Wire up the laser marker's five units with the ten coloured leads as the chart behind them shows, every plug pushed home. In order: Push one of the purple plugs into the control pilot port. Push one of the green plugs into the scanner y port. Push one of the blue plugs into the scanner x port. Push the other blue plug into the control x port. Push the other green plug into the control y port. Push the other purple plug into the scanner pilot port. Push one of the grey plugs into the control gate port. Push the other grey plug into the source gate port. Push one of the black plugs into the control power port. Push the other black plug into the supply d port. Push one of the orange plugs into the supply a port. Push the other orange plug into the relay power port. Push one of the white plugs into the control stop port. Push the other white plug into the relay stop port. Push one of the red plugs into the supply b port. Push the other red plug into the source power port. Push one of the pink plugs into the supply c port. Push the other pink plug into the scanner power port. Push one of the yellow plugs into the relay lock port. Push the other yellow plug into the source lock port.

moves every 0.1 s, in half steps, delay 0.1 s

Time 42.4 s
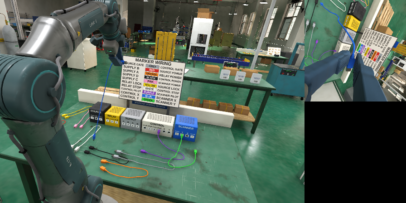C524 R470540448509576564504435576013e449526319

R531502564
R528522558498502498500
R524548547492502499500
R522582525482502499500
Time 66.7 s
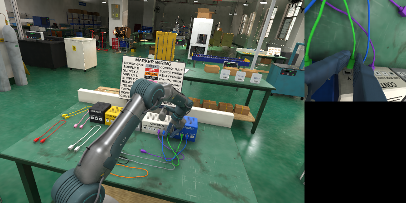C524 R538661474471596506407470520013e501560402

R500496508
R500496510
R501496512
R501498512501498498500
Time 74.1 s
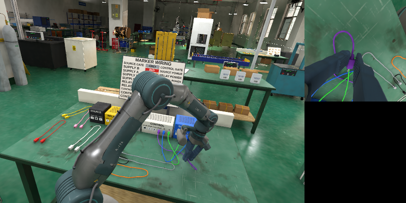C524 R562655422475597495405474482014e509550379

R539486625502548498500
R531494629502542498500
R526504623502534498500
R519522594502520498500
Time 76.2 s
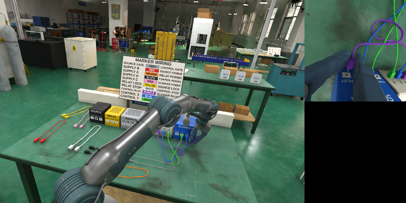C524 R574661463476597505405476520014e519576399

R498496509
R498498509
R500498508
R500496508
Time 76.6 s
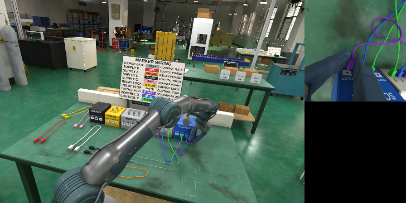C524 R575661465476597505405476520014e520578400

R500496508502500500500
R500496508
R500496510
R501496512
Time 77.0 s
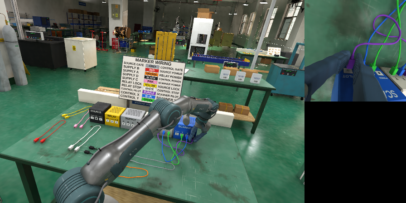C524 R575661467476597505405476520014e520580401

R501496512
R501496512
R502496516
R502496516
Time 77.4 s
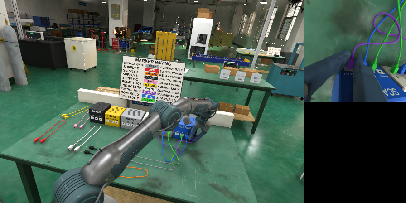C524 R575661469476597504405476520013e521583403

R500496508
R499496502
R497496497
R497496495
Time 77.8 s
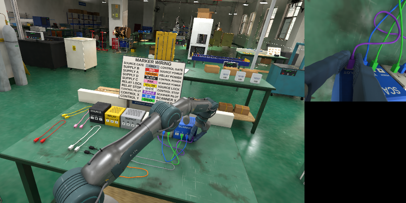C524 R576661469476597505405476520013e521583403

R496496493
hold
hold
R496496499
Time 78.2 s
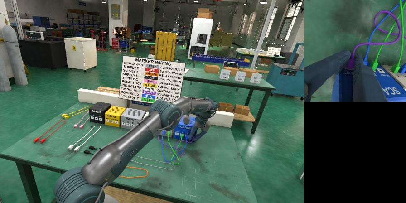C524 R576661469477597506405476520013e520581402

R497496503500500500510
R497496503500500500504
hold
R497496497
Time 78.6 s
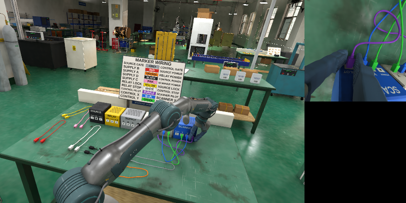C524 R575661470477597505405476520022e521582403

R496492493
R496480493
R496468491500498500503
R488450482500494500500
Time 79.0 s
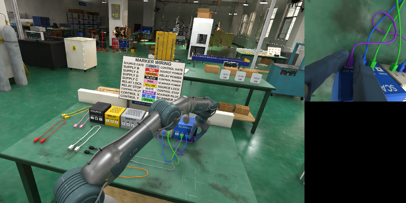C524 R575656468476597505405476519021e520580402

R473438473500490500500
R438442466500478500500
R401458462500466500500
R379476461500456500500
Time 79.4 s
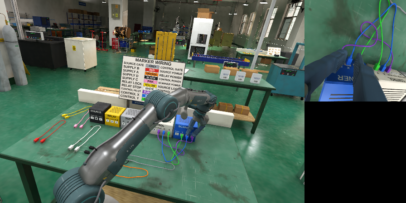C524 R563647463476597502403476504021e511564397

R377488463498450502500
R378498465498444502500
R381500467498442502500
R380496466500440502500
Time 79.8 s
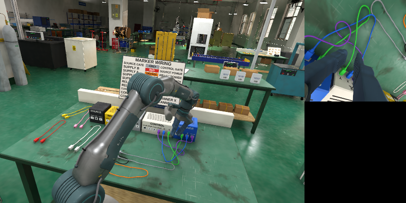C524 R538646456477597492409476467021e495549392

R383496466499440502500
R383496467497438501500
R382498467496438502500
R383498469498440503500
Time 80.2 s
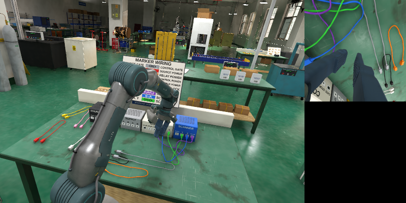C524 R513646449482597482432475431021e481540388

R383498466499444501500
R382498465498446501500
R381500467498450501500
R384510470498456501500
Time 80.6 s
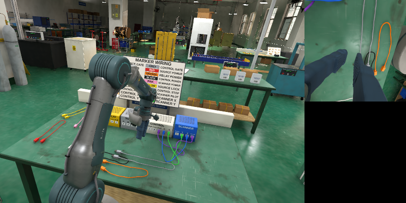C524 R489646443491596475465474410021e467534382

R392520470498462501500
R421532478499474503500
R453536488499488502500
R480526494
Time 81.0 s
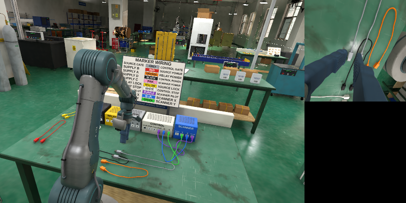C524 R472653438496596473483473405021e460532381

R494508499500500502500
hold
hold
hold
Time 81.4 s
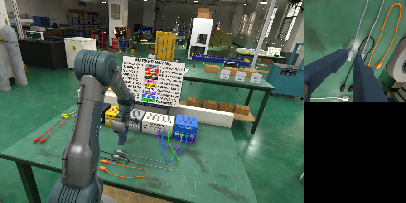C524 R471654438495596473484472405021e460533382

hold
R500500498
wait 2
R500498500
hold
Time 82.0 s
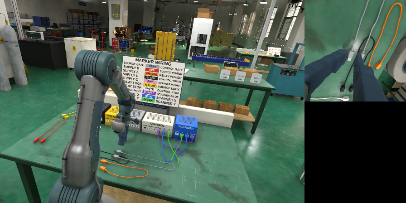C524 R471654438495596473484472405021e460533382

hold
R486506491
R474516485500502500500
R468528482500504500500
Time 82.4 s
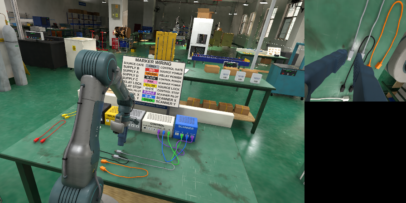C524 R469656437495596473483472405021e459533382

R470538486500504500500
R481538490
R493528497
R500514498
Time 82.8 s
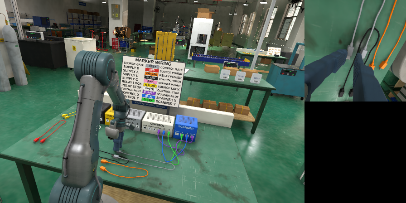C524 R465664435495596473482472406021e459534385

hold
hold
hold
hold
R500502500500502500500
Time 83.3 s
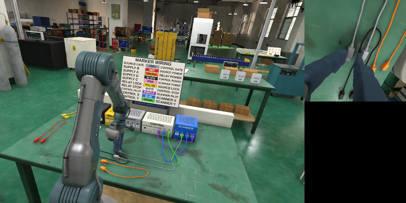C524 R465664435495596473482472406021e459535386

R500508500
R500510500
R498510499
R498508499
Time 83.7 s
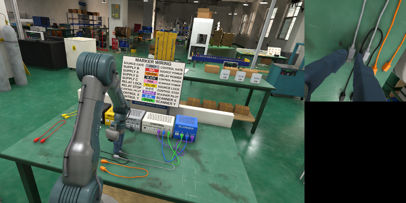C524 R465666435494596473481472406021e459535387

R500508500
R504504499
R508500498
R509496496
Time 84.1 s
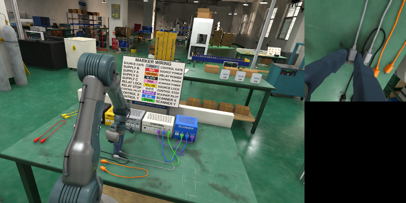C524 R465668436494596473481472406021e459536388

R509496496
R509498496
R510498498
R510498498
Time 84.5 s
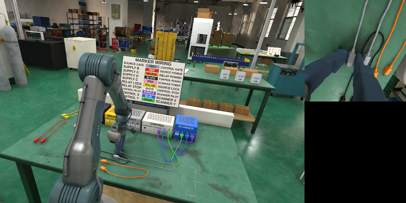C524 R467668435494596473481472406021e460536388

R509498496
R509498496
R509498496
R508500498
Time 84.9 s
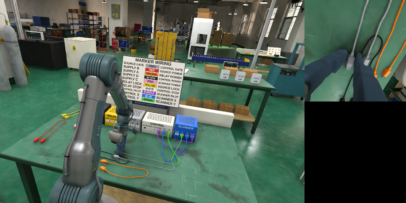C524 R469668435494596473481472406021e461536388

R506504499
R502504501
hold
hold
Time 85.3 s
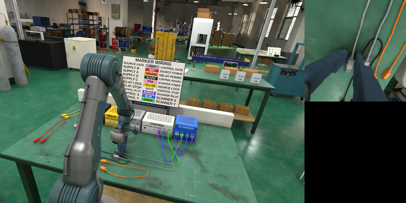C524 R470668435494596473481472406020e462536389

R500500498500500500480
hold
hold
hold
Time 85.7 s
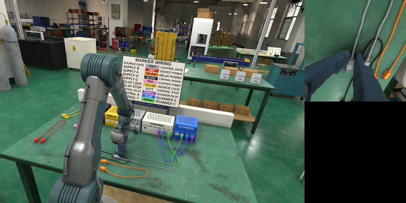C524 R470669435494596473481472406014e462536389

hold
hold
R500474500
R503450503502508500500
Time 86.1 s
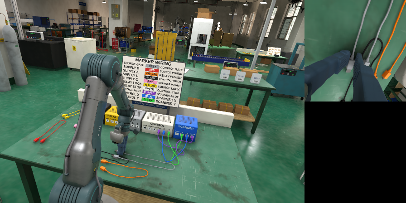C524 R470667435494596473481472406014e461536388

R515434521500534500500
R529436542498564501500
R539452558498582501500
R542472561498588501500
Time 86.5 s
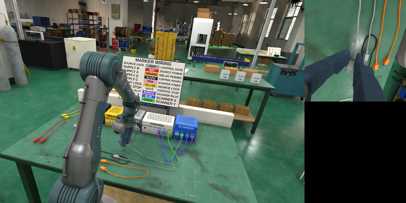C524 R476655443485596477446472420014e465535385

R542484561500590503500
R543490562500590503500
R543492564500588500500
R545496568500588500500
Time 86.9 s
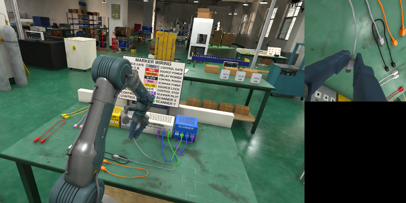C524 R485653456472595490409470470014e472538389

R549502575502584501500
R551512577502576500500
R538528565502548500500
R518538548
